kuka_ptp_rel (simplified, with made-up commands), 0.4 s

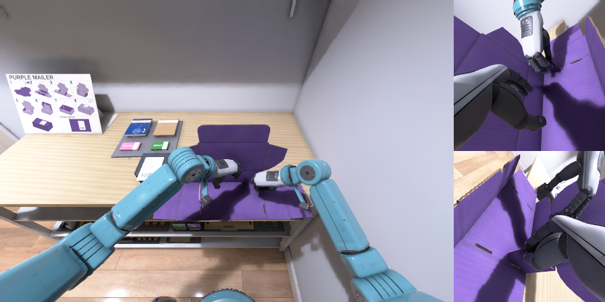R joints 19 15 -15 102 46 -77 -60, 472 -127 850, 26 1 -97, 23 97 7, 0, tips 15 40 123, 21 51 125, 6 52 124. L joints 37 16 -47 106 31 -70 -5, 471 0 902, 17 -1 -98, -55 83 -10, 56, tips 15 -11 124, 21 -82 125, 4 -82 125. Torso joints 340. Base. Head 0 46. Camera 137 0 1397, 70 0 -72, 0 -100 0

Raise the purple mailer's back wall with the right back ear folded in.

L: PTP_REL {A1 -3.57, A2 -2.40, A3 0.70, A4 10.84, A5 -18.20, A6 -5.28, A7 13.24}
L: GRIP(48.5)
L: SET_thumb({thumb_x -0.1, thumb_y -5.5, thumb_z -0.1})
L: SET_index({index_x 0.0, index_y 3.4, index_z 0.0})
L: SET_middle({middle_x 0.0, middle_y 2.7, middle_z 0.1})
